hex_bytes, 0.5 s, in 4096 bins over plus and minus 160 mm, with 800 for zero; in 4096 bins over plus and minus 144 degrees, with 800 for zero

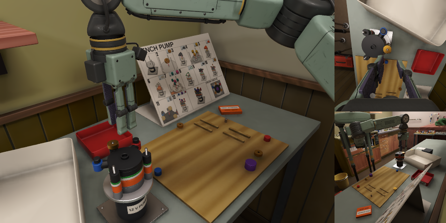R -109 246 426, 0 100 0, -76 0 65, 34. Base. Camera 1237, -1 47 88, 100 2 0

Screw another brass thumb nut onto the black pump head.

30A8F198F80280450BB84800800800
